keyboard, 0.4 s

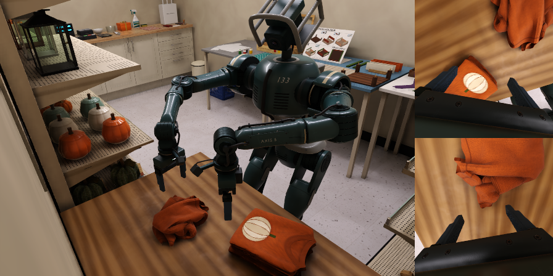R -163 648 848, 0 100 0, -68 0 -73, 92. L 25 587 657, 0 100 0, 1 0 100, 110. Base. Camera 1551, -3 49 87, 100 6 0

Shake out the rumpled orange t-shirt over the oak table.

R> a4 f47 s7 e6
